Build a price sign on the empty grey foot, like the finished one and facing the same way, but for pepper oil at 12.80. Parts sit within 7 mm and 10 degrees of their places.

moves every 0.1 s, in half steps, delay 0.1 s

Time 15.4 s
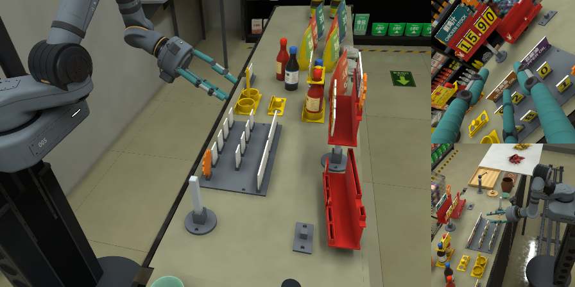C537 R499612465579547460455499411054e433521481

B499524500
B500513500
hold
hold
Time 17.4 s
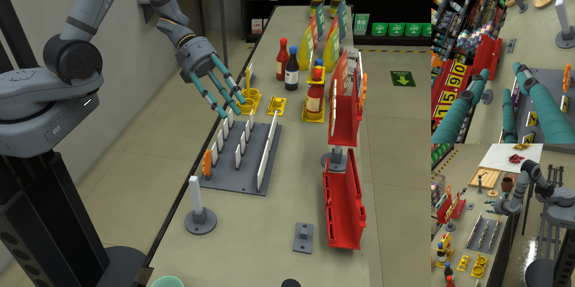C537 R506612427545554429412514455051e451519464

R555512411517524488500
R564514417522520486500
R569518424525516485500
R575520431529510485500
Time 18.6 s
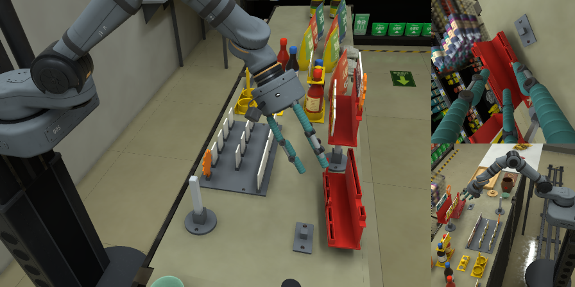C537 R549624390544583465412547502051e468530420

R568520488539500492500
R564518491538500494500
R557516496534500494500
R536510504522498495500
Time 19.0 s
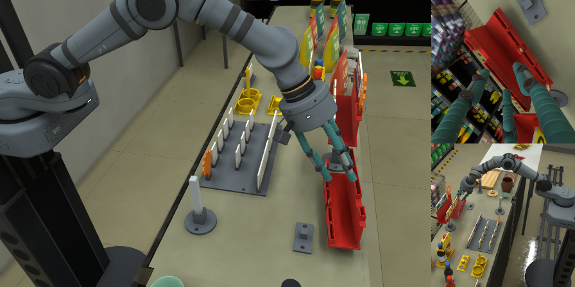C537 R562628387546588487414548516051e474544407

R514504509
R503500508
hold
R502504501
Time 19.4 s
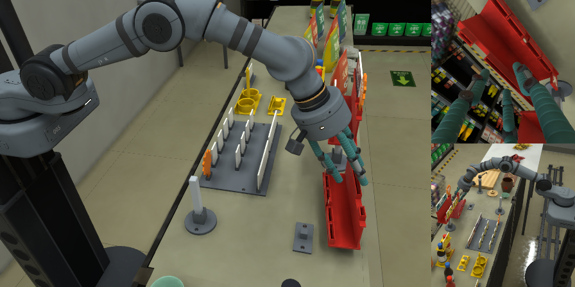C537 R564629388548587490414549517051e474546405

R510516498501500498500
R516528494499500497500
R520536494499500497500
R520536494
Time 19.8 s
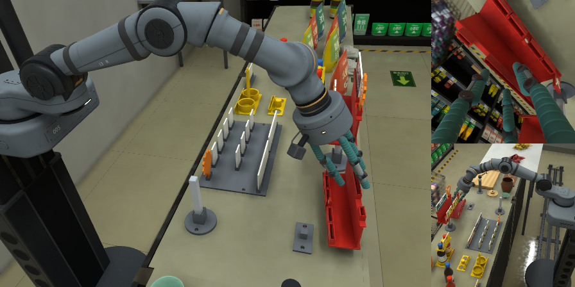C537 R566633387549587490415550517051e476552405

R512524497
hold
hold
R500498500500500500460
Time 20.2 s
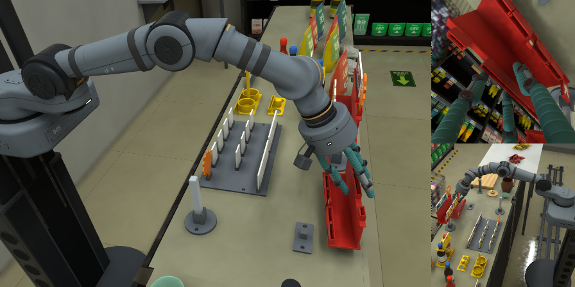C537 R568637386549587490415550517051e477555405

R500500500500500500460
R500502500500500500460
R500500500500500500460
R500498500500500500461
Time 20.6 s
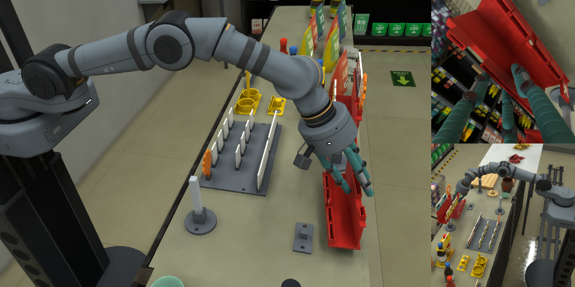C537 R568637386549587490415550517036e477555405

hold
hold
hold
R505506498
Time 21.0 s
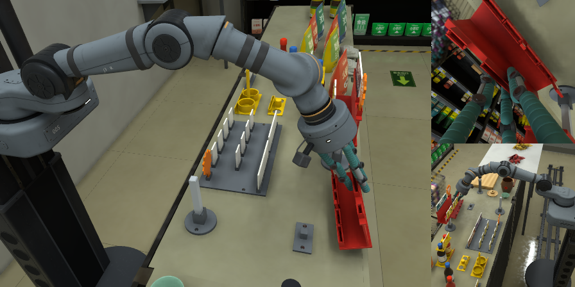C537 R569636386549587490415550517020e477555405

hold
hold
hold
R497490496
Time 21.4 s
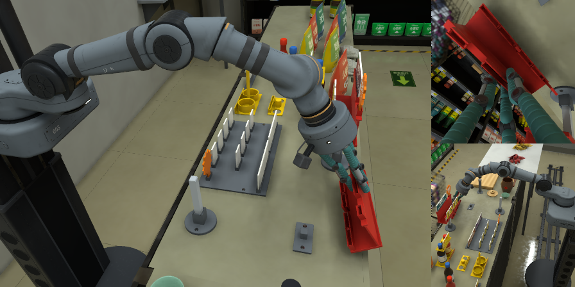C537 R569636386549587490415550517019e477555405

R490476493
R468474478501502503500
R442484464502502505500
R430488456502502505500
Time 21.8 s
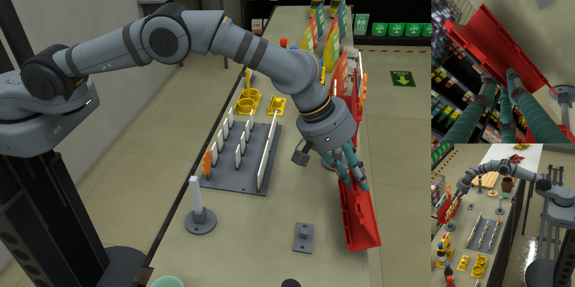C537 R562633382547587490414549518019e473547401

R428482461503500508500
R426462478504502515500
R427438494505504522500
R429422506506504525500
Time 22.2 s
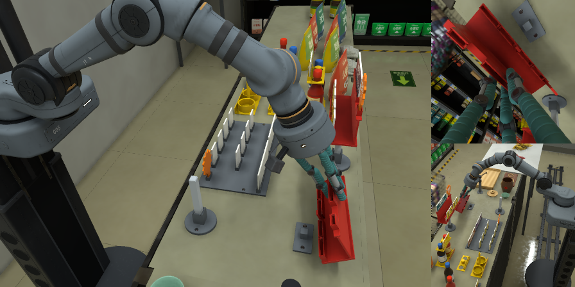C537 R546625376539592492410539521019e465535397

R430418509506504525500
R426424511506504525500
R421430513506504525500
R414438514507504523500
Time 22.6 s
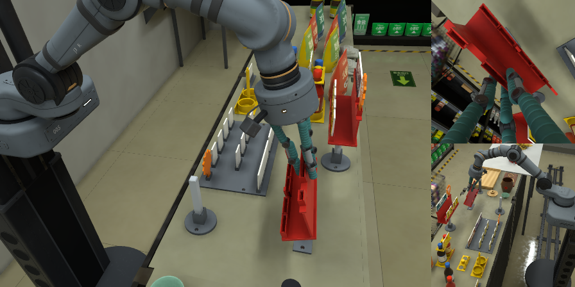C537 R532611378524597494406524524019e459526399

R406446515507504523500
R400456515505502522500
R399466516506502520500
R404474516505504518500
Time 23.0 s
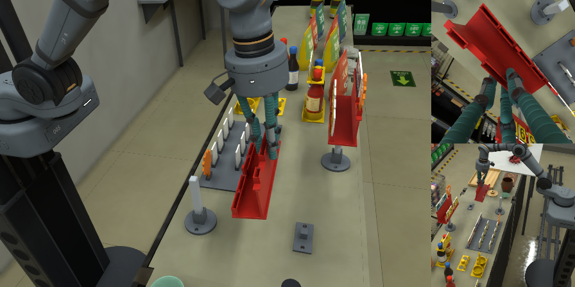C537 R512601381509600498404509526019e449517400

R417478512504502515500
R450486507504502511500
hold
hold
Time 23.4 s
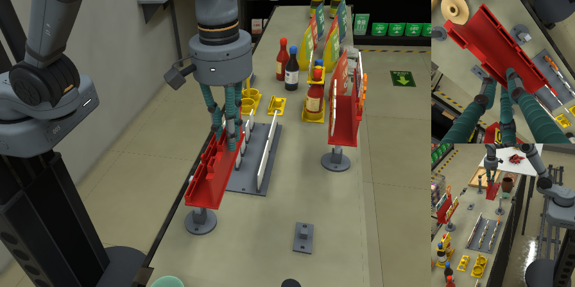C537 R498597383501600501404501529019e443513400

R501500503499500502500
R499498502
hold
R496498500
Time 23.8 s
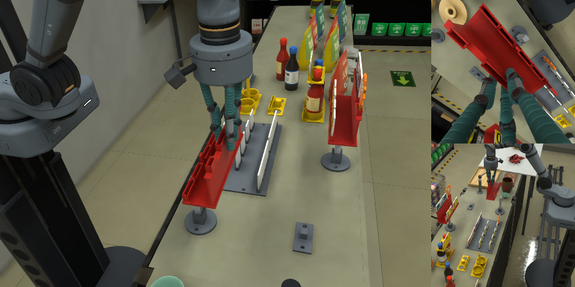C537 R498597383500600500404500529019e443513401

R474502508
R450504516501500503500
R438504519
R440506518500500504500
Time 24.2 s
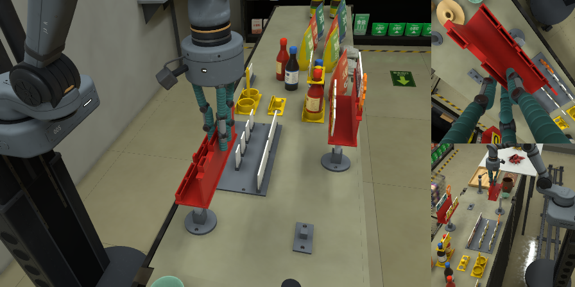C537 R492598385500600500404500529019e436509402

R462514511
R484522506
R497526501
R498528499
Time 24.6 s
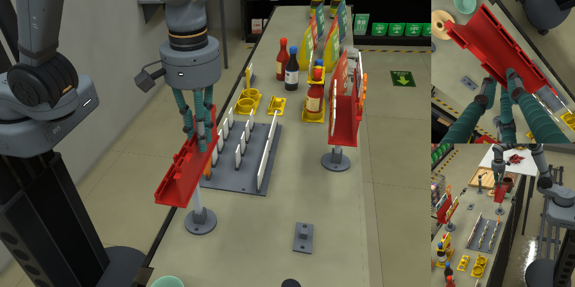C537 R485603387498600500404498529019e434507403

R498528499
R500528500
R500518500
R500506500
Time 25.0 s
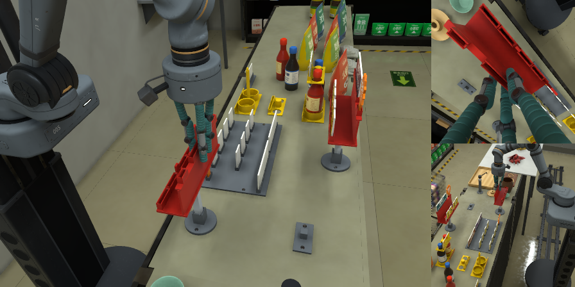C537 R485608387498600500404498529019e436508402

hold
hold
hold
R500500500500500500532
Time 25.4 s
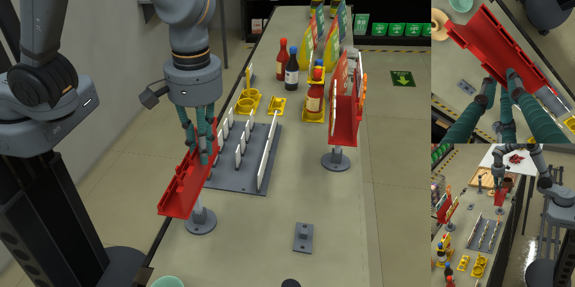C537 R485608387498600500404498529019e436508402

hold
hold
hold
hold
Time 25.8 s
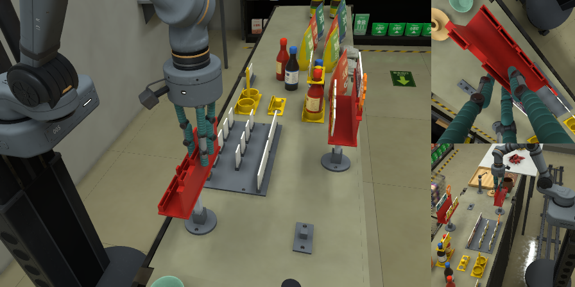C537 R485608387498600500404498529036e436508402

hold
hold
hold
R500496500
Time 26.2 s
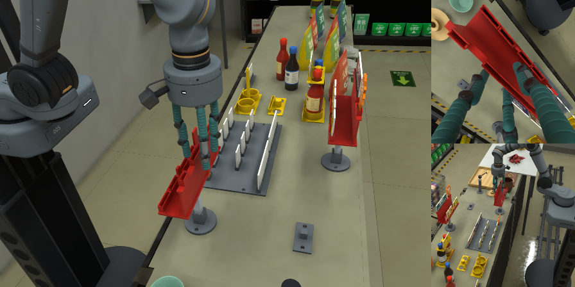C537 R485608387498600500404498529052e436508402

R500476500
R502454501
R504444511
R509446524500500500481
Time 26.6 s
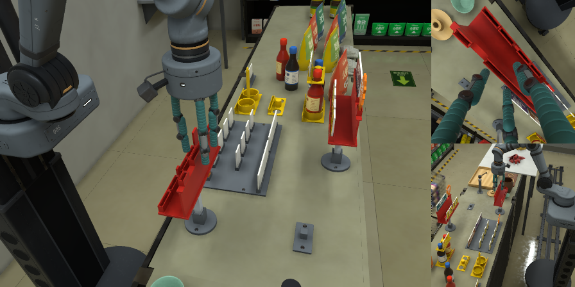C537 R485600387498600500404498529052e433507404

R519456553
R530470581
R537490595
R538508598
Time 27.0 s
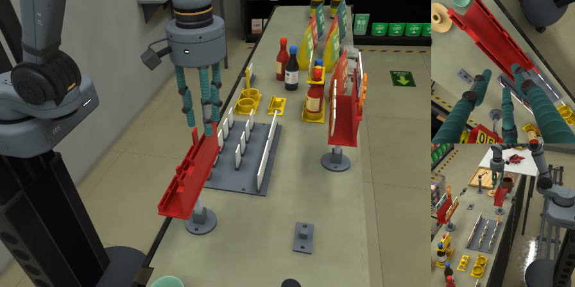C537 R489593400499600500404499529036e435507411

R537530590
R538550580501500498500
R532570568
R526582557
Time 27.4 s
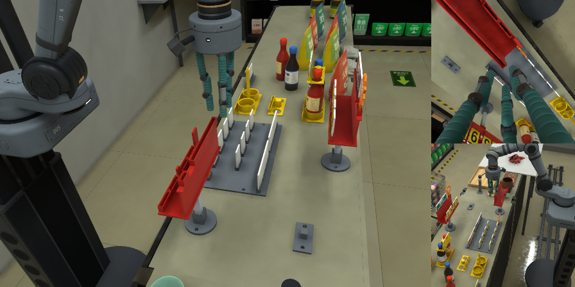C537 R498603420498600500404498529033e444510420

R522590546
R521594541
R517596539500500496500
R515596538
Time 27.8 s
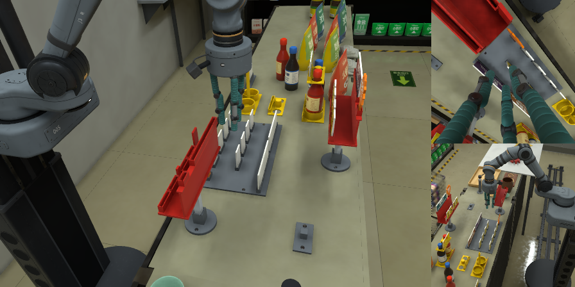C537 R502621429498600500404498529033e455517426

R513588533
R511578527
R508546515
hold
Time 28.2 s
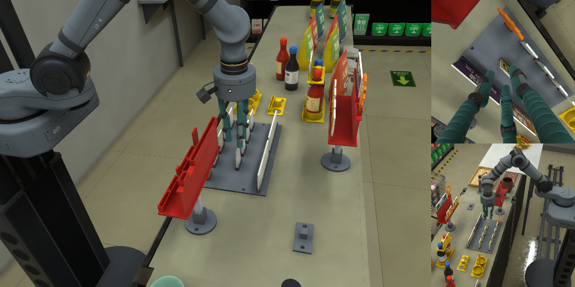C537 R505638436499600500404499529033e463524431

hold
hold
R500502500
R500502500
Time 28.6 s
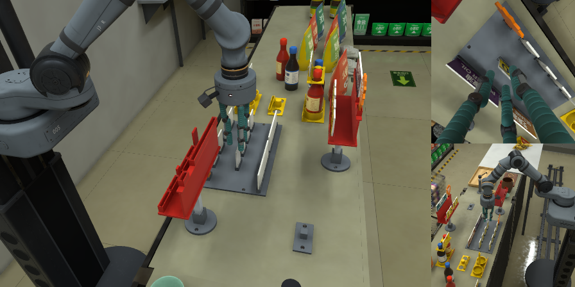C537 R505639436500600500404500529033e463524430

R500510500
R499528502
R501544503
R501548503
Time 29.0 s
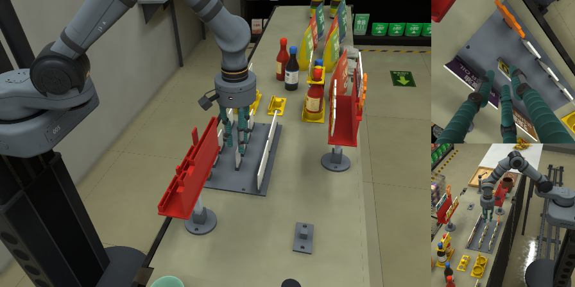C537 R505644436500600500404500529033e466527431

R502536501
hold
hold
hold
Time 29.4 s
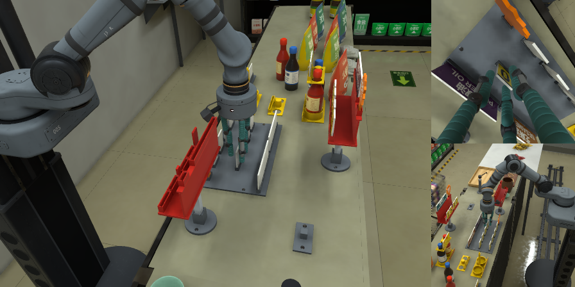C537 R505649437500600500404500529033e468530431

R500500500500500500468
hold
hold
hold
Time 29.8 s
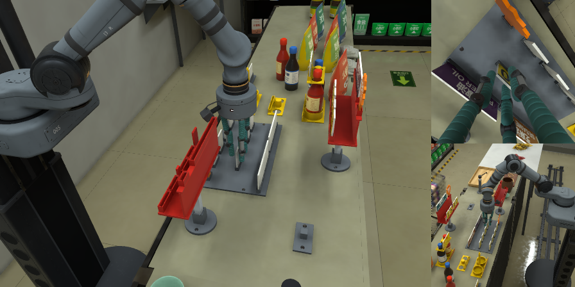C537 R505649437500600500404500529021e468530431

hold
hold
hold
hold
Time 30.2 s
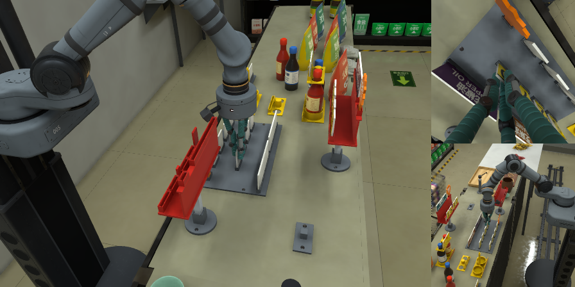C537 R505649437500600500404500529009e468530431

hold
hold
hold
hold
R500476500
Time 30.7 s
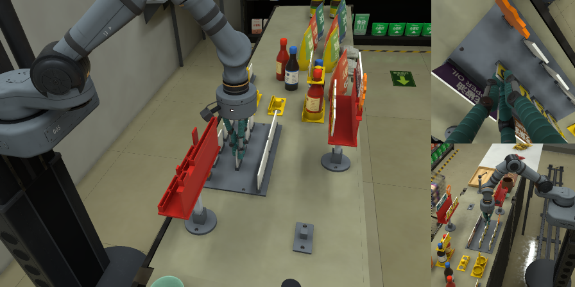C537 R505649437500600500404500529008e468530431

R496450500
R484430501
R467422500
R451418497
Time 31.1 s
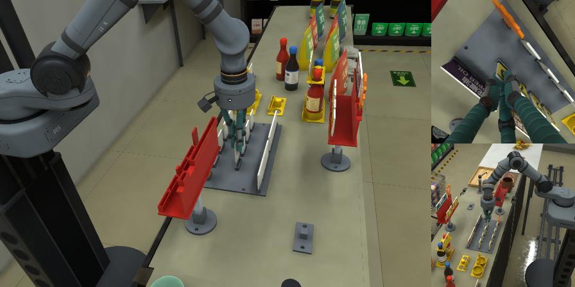C537 R503638437501600500404501528008e459521430

R435422492
R425428485
R421434476
R420440464
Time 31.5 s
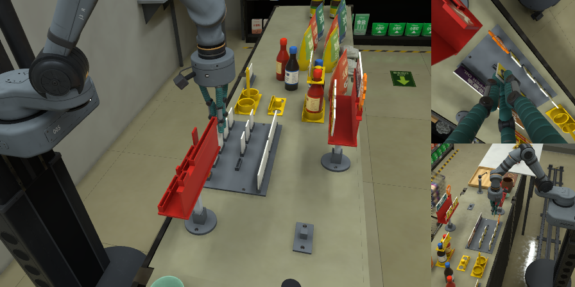C537 R489621434501600500404501529008e441508426

R421448456
R425454443
R428460433
R436468421
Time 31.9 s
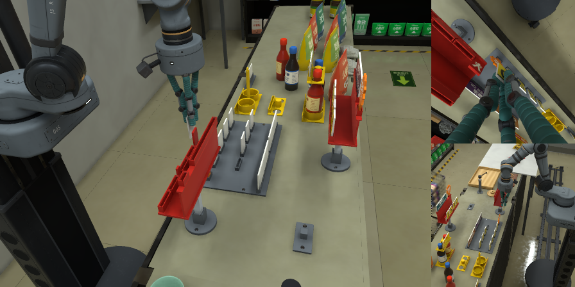C537 R473610424501600500404501529008e421502418

R444472414
R453478407
R465482401
R474486397
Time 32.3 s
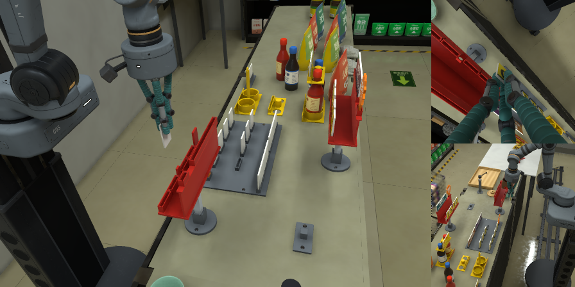C537 R461604402500600500404500528008e410501410

R481490396499500502500
R491492396
R502494397
R514500409
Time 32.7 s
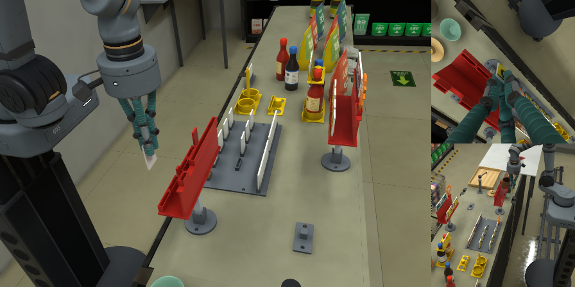C537 R458602380499600501404499528008e410502400

R524506425
R534512452
R539514474
R527510490
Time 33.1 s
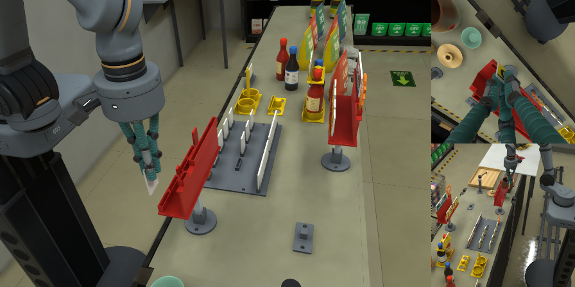C537 R464603368499600501404499528008e419505393

hold
hold
R499500502
hold
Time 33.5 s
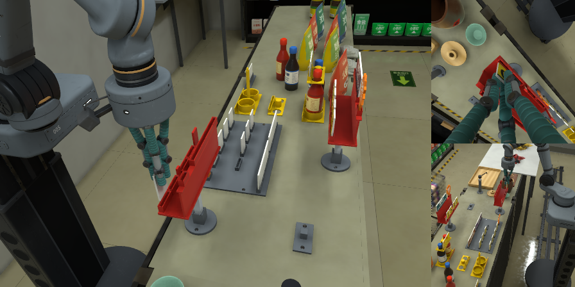C537 R466604368500600500404500528008e419505393

R500508504
R497514505
R496516503
R497516501
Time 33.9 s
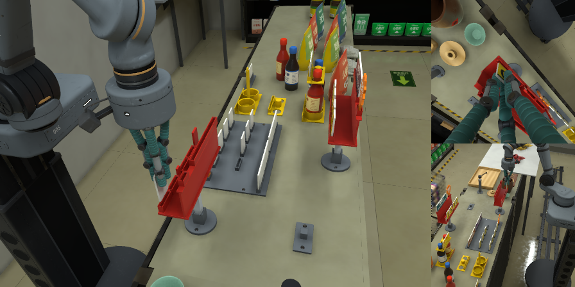C537 R466607369500600500404500528008e420505393

R500516500
R500516500
R500516500
R503516499
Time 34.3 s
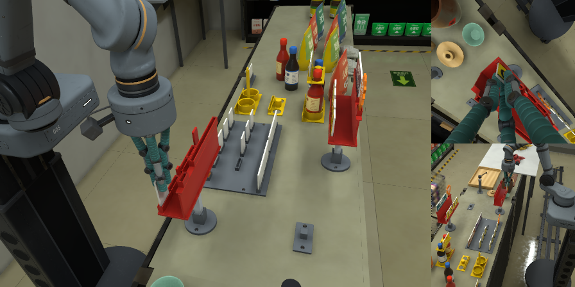C537 R466610368499600500404500528008e421506392

hold
hold
hold
hold
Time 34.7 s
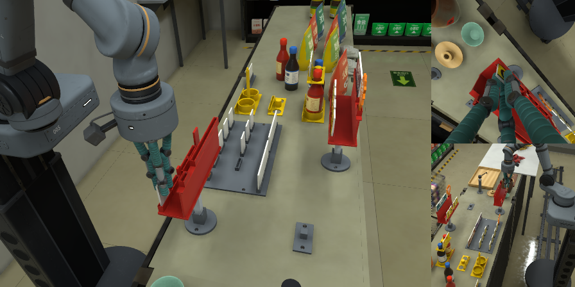C537 R466611368500600500404500528008e422506391

R500500500500500500524
hold
hold
hold
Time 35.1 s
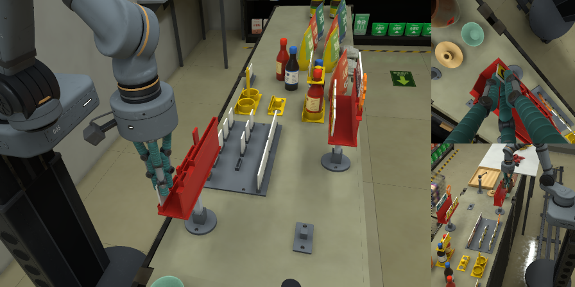C537 R466611368500600500404500528020e422506391

hold
hold
R500494500
R500472500
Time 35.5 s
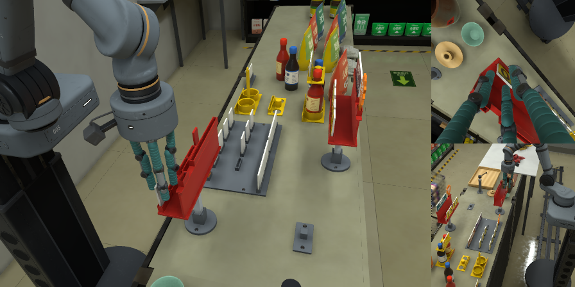C537 R466611368500600500404500528032e422506392

R501452507
R508444530
R516450556
R524466580
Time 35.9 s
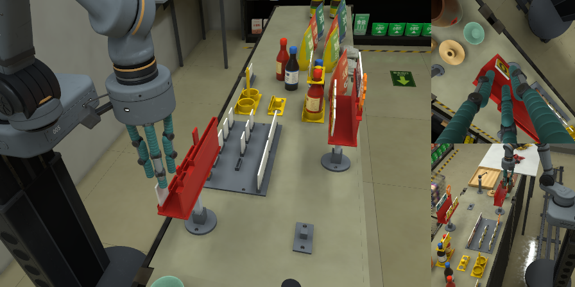C537 R467601373500600500404500528032e418504397

R530480596
R531492603
R531502603
R532510601
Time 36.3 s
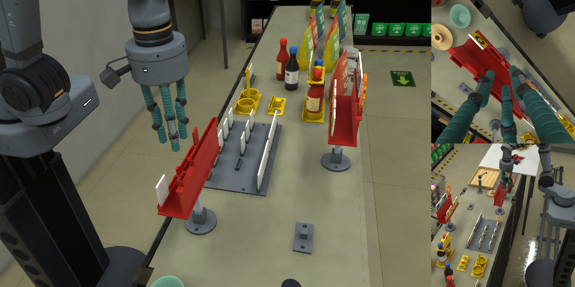C537 R473598393500600499404500528032e420503407

R533516599
R533522599
R531528599
R530534596
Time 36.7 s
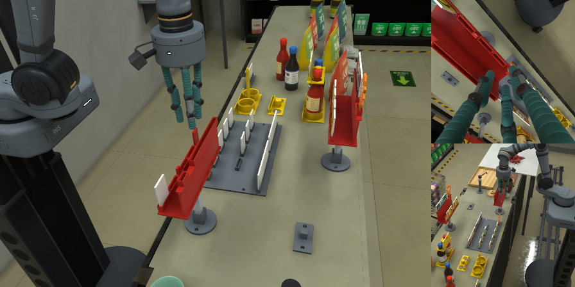C537 R480602415499600500404500529032e428504416

R529540593
R530546592
R531548590
R530552587
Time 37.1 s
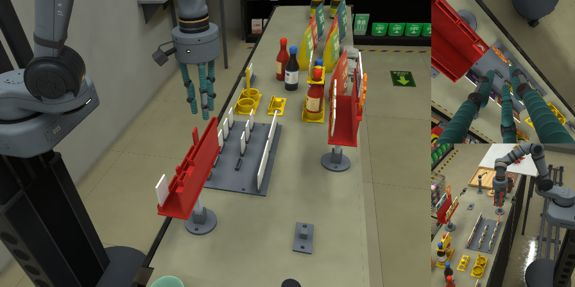C537 R486611435499600500404499529033e439507427

R528556586
R527560584
R526562581
R525564578
